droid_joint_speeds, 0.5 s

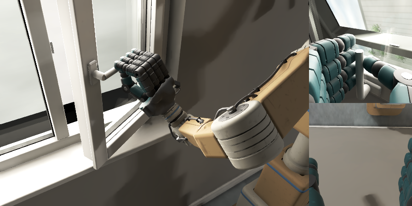R joints 22 141 122 -35 85 116, 289 -336 1487, 0 0 -100, 0 100 0, 156, tips 0 -96 181, 43 93 184, 14 93 184, -14 93 184, -43 93 184. L joints -50 84 123 103 89 -38, 344 612 1408, 72 39 57, 51 26 -82, 11, tips 0 18 178, 43 -19 182, 14 -19 182, -14 -19 182, -43 -19 182. Torso joints 737. Camera -282 929 1819, 65 -44 -62, -53 -85 4

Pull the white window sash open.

[-0.01, 0.01, 0.00, 0.01, -0.01, -0.01, 0.00, 0.000, 0.000, 0.000, 0.000, 0.000, 0.000, 0.000, 0.000, 0.000, 0.000, 0.000, 0.000, 0.000, 0.000, 0.000, 0.04, -0.20, 0.14, -0.07, -0.02, -0.26, 1.00, 0.000, 0.000, 0.000, 0.000, 0.000, 0.000, 0.000, 0.000, 0.000, 0.000, 0.000, 0.000, 0.000, 0.000, 0.000, 0.000]
